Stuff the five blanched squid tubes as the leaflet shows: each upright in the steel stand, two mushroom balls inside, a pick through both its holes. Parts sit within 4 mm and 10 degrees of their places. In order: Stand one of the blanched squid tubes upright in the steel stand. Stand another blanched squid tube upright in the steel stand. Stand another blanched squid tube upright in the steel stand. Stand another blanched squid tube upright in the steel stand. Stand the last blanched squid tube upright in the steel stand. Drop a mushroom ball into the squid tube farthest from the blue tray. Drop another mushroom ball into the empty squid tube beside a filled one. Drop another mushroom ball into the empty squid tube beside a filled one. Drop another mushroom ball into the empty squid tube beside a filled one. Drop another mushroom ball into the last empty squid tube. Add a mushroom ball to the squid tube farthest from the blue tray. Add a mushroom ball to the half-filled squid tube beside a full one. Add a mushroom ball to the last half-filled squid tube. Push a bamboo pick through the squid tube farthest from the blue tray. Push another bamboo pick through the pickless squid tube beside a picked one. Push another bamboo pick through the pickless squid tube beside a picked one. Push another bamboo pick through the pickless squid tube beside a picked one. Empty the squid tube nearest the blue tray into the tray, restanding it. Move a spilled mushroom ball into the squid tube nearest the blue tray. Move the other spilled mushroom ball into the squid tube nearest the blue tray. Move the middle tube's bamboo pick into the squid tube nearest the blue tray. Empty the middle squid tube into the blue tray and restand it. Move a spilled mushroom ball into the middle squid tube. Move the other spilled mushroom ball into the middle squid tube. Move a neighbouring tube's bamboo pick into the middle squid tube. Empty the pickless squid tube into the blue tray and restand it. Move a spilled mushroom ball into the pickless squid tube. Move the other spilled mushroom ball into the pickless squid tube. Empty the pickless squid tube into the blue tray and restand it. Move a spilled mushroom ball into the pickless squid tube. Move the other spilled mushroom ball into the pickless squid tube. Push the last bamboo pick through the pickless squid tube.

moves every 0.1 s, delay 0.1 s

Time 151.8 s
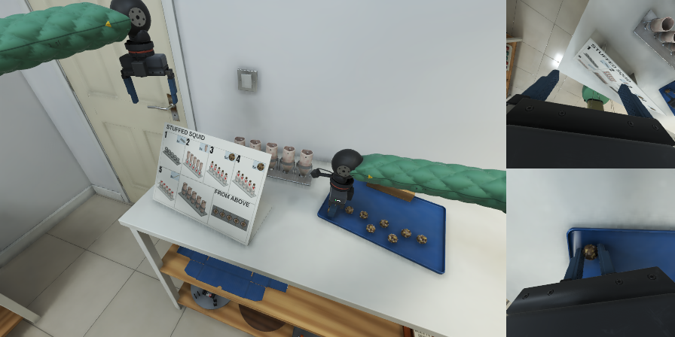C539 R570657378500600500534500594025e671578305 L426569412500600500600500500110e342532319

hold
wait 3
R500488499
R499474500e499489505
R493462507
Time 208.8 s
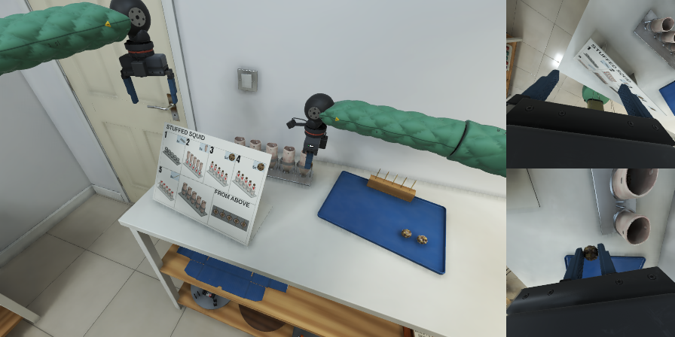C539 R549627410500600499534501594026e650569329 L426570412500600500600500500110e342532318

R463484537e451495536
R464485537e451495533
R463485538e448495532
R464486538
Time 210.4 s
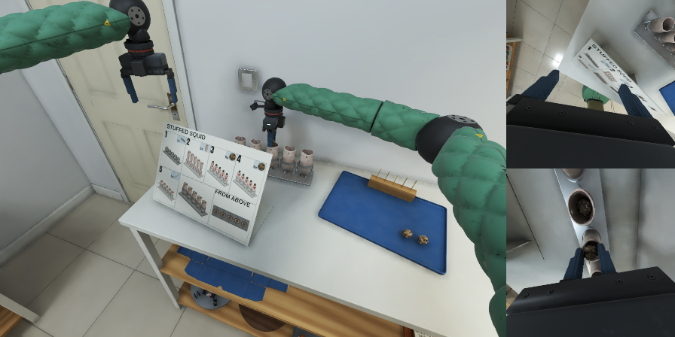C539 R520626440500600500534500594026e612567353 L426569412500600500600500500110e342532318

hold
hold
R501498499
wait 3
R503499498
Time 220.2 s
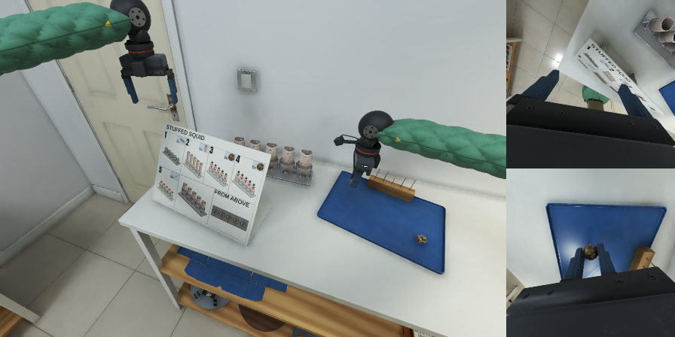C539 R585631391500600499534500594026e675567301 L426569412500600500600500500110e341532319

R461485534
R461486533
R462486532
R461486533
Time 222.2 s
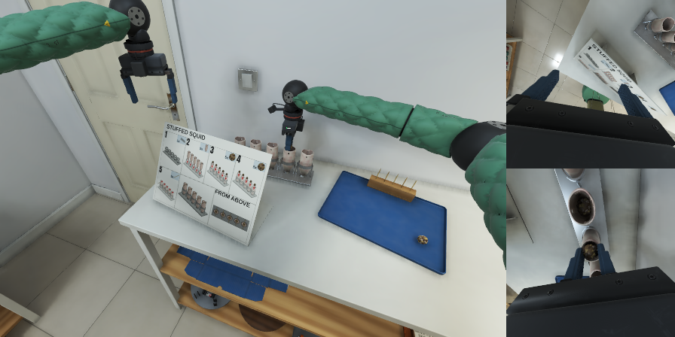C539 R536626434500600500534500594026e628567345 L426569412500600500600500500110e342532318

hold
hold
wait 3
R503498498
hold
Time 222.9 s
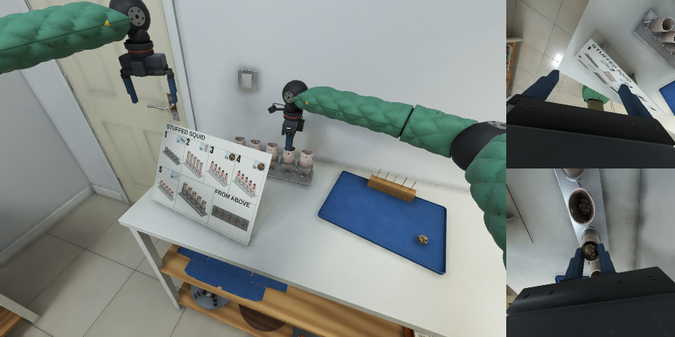C539 R536626434500600500534500594026e628567345 L426569412500600500600500500110e342532318

hold
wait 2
R501499499
R502499498
hold
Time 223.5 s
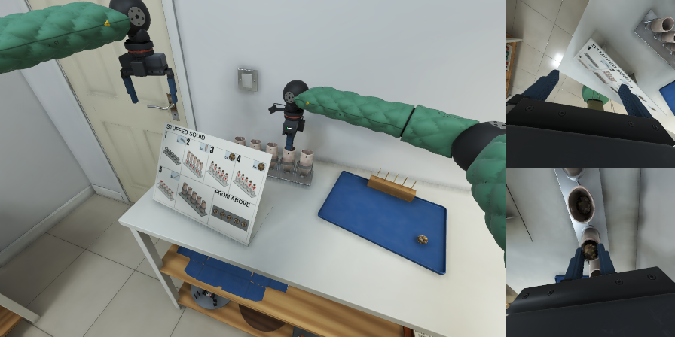C539 R537626434500600500534500594026e628567345 L426569412500600500600500500110e342532318

hold
hold
R501498499500500500510
hold
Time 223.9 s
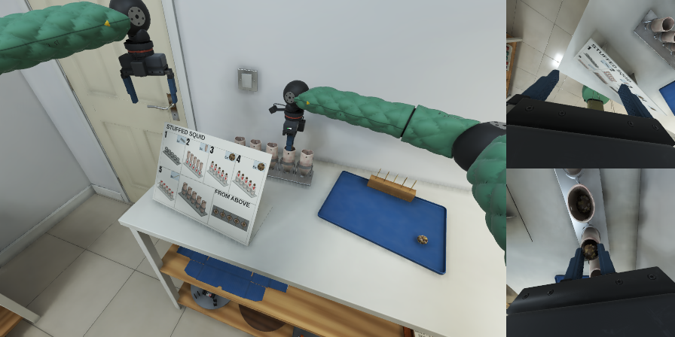C539 R537626434500600500534500594026e629567345 L426569412500600500600500500110e342532318

hold
R501499499
R501497499
R501486499
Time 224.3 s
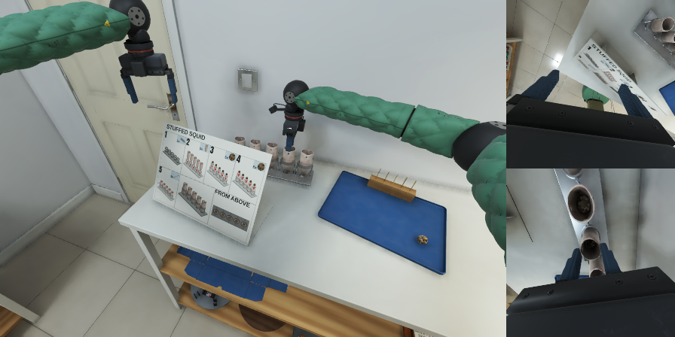C539 R537626434500600500534500594036e629567345 L426569412500600500600500500110e342532318

R503475496
R516477485
R531487472
R542493464
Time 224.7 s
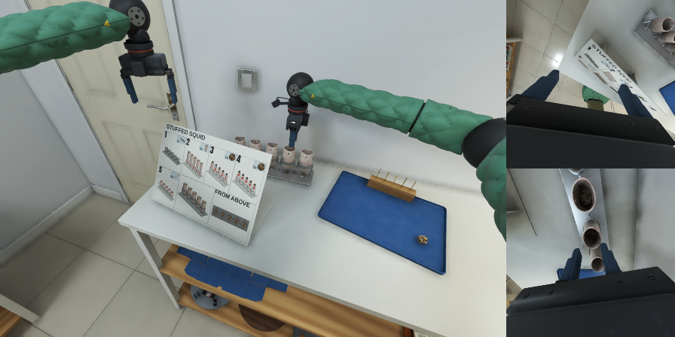C539 R541619430500600500534500594036e632564343 L426569412500600500600500500110e342532317

R543496463500500500503
R543499463
R543501462499500500500
R541502463
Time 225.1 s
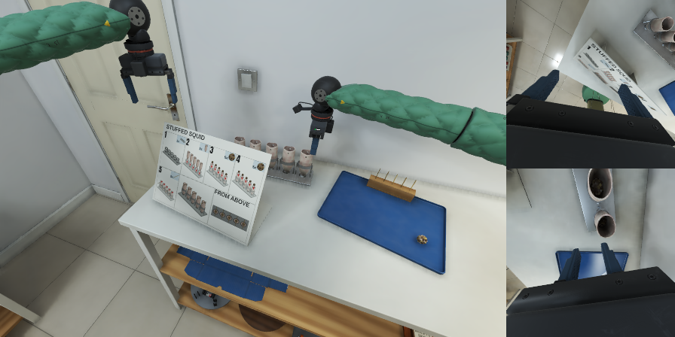C539 R558618415500600501534499594039e649564330 L426569412500600500600500500110e341532318

R542502463
R542503462e532500464
R542504462e530500463
R542505462e529499462
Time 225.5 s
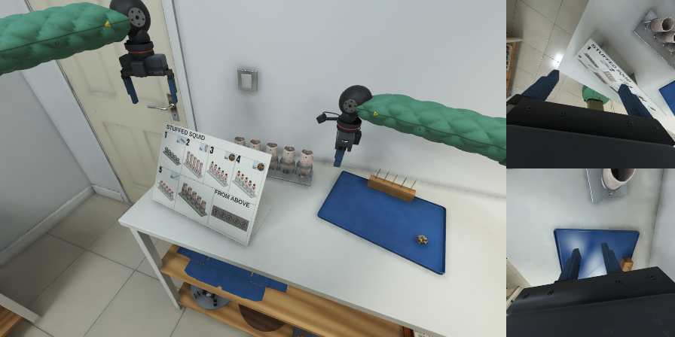C539 R576620400500600500534500594039e666565314 L426570412500600500600500500110e341532318

R541507463500500500503
R541508464
R540507464
R541510463
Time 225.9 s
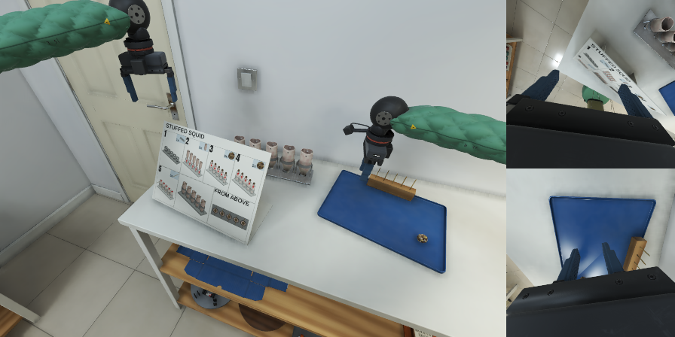C539 R593622385500600501534499594042e679563295 L426568412500600500600500500110e341532319

R540511463
R539511464
R540513463e515495457
R539514464
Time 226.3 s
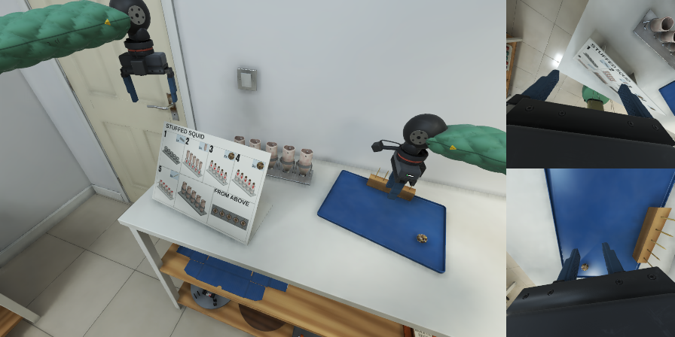C539 R611627370500600501534499594042e688562274 L426568412500600500600500500110e341532319

R538514465499500500503
R539516464
R536516467500500500500
R528520474
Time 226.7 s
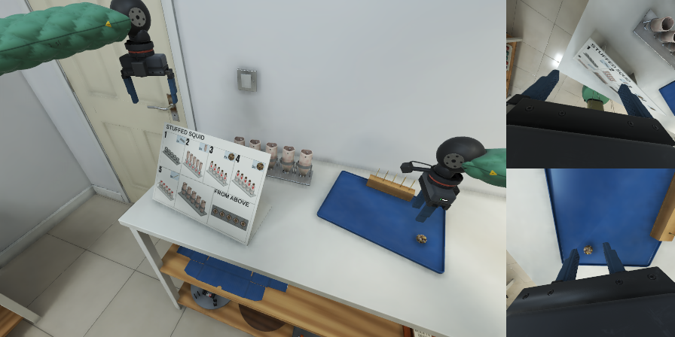C539 R627635356500600500534500594045e694560253 L426569413500600500600500500110e341532319

R518524482
R508522491
R502515497
R499506500
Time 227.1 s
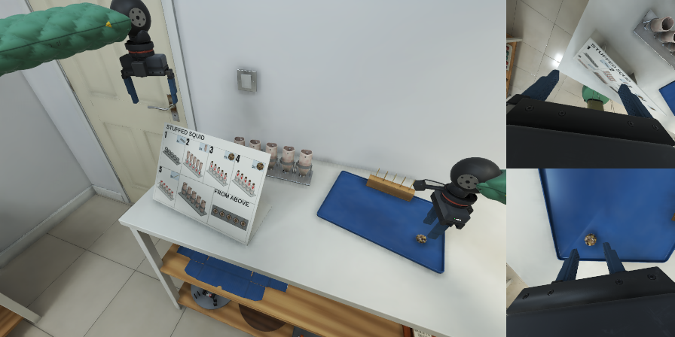C539 R634644350500600500534500594045e695559243 L426569413500600500600500500110e341532320

hold
hold
hold
hold
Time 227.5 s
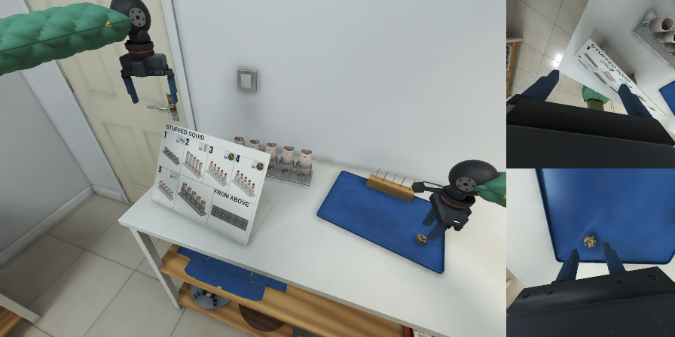C539 R634646350500600500534500594045e695560243 L426569413500600500600500500110e341532319

hold
R497498500
hold
hold
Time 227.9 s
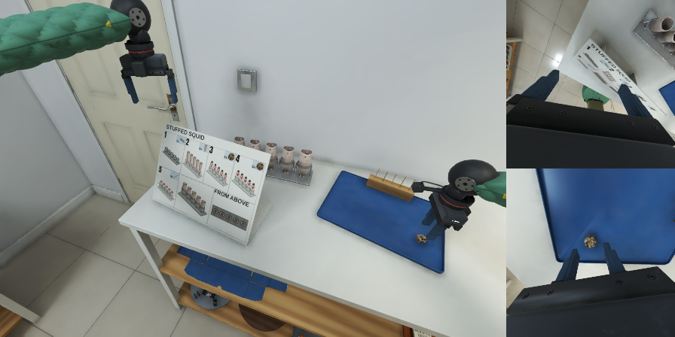C539 R633646350500600500534500594045e695560243 L426569413500600500600500500110e341532320

hold
R499509498500500500497
R499520499
R499524499
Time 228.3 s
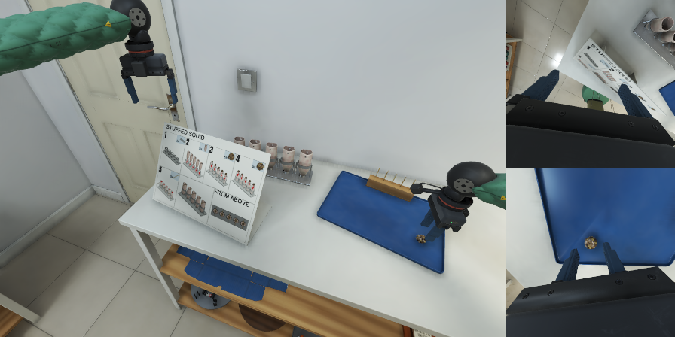C539 R633647350500600500534500594045e695560244 L426569413500600500600500500110e341532320

R499520499500500500497
R498511499
R499504499501500500497
hold
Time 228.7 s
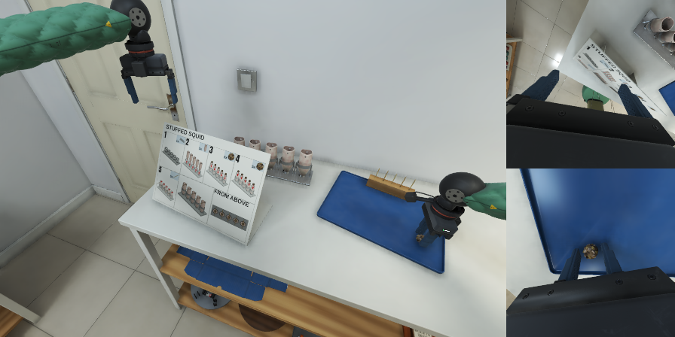C539 R633656350500600499534501594035e695562246 L426569413500600500600500500110e341532319

hold
hold
R499498500500500500497
R499498500500500500496
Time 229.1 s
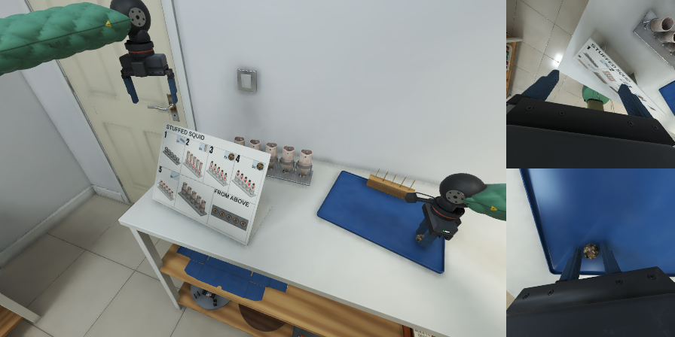C539 R633656350500600500534500594036e695562246 L426569413500600500600500500110e341532320

R499498499
R499498498500500499497
hold
R499498499500500500497
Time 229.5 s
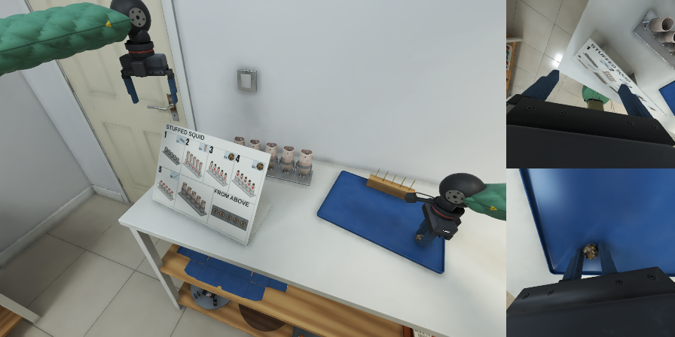C539 R633656350500600500534500594029e695562246 L426569413500600500600500500110e341532319

hold
hold
R499500499
R499502499
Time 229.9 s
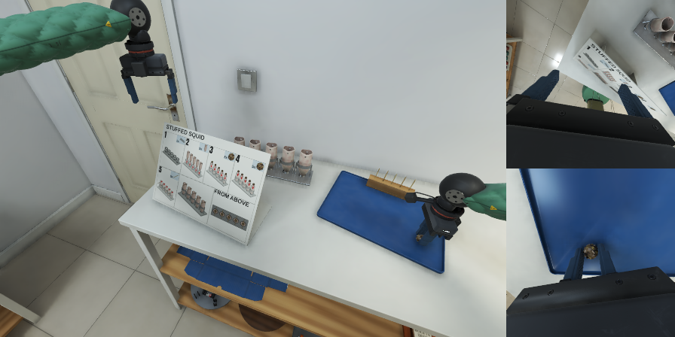C539 R633656350500600500534500594027e695562246 L426569413500600500600500500110e341532320

R499503499
R499503499500500500496
R499502499500500500509
hold
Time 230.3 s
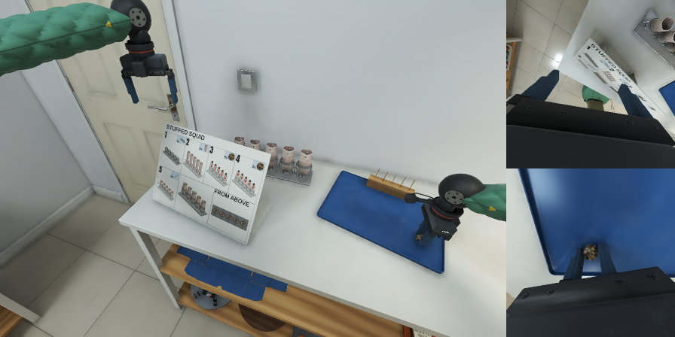C539 R633657350500600500534500594027e695562246 L426569413500600500600500500110e341532320

R499501499500500500497
R499501499500500500509
hold
R499500499500500500497
R499500499500500500509
